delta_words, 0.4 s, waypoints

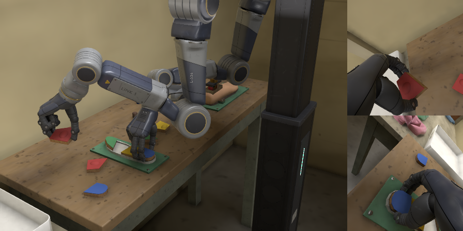R -98 612 1034, -2 100 2, -50 1 -87, 42, tips 15 17 124, 24 74 125, 6 74 126, -11 43 56, -22 42 50. L -309 476 911, 0 100 0, 94 0 -34, 52, tips 16 -13 124, 24 -80 125, 6 -79 125, -11 -43 56, -22 -42 51. Base. Camera 645, -1 42 91, 100 2 0

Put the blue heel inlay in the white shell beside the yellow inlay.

R down 3 close 15t500509499i499495499m500495499r500500500l500500500 L close 15t501488499i500506500m500507499r500500500l501500500 B500500500
